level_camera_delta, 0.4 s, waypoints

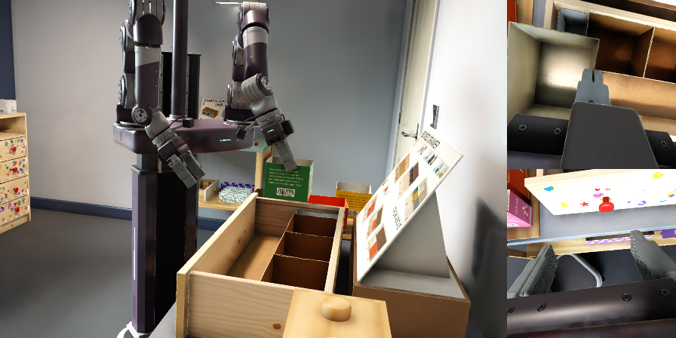R -146 307 1268, 64 77 -8, -13 0 -99, 94. L 114 246 1212, 46 88 -11, -23 0 -97, 1. Base. Camera 498, 1 21 98, 100 -6 0

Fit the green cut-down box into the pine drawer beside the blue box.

R500500500 L465502487500500501499 B500500500
